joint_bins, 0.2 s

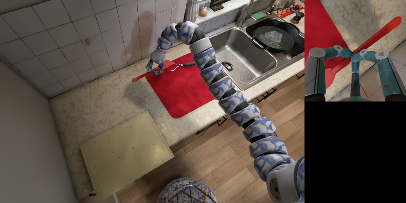R joints 34 29 -19 9 28 -40 -16, 886 -113 126, -3 45 -89, 82 52 23, 6, tips 0 -17 132, 0 0 128, -13 8 133. Torso joints 506. Camera 335 182 916, 41 -23 -88, -49 -87 0

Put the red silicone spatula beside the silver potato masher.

151 127 120 128 124 128 125 0 128 128 128 128 128 128 128 128 128 128
